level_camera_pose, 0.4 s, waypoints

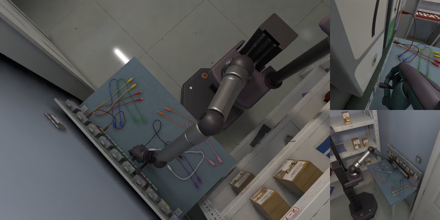R -170 1420 -52, -28 89 -37, -67 10 74, 0, tips 11 37 104, 19 57 108, 6 46 63, -10 44 56, -22 41 51. Base. Camera 1497, 0 99 15, 100 0 0
R458855237472589463433510574000t500500500i500500500m500500500r500500500l500500500 B500500500

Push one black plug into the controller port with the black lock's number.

R456854235472588461432511573000t510526481i507473478m500499500r500499500
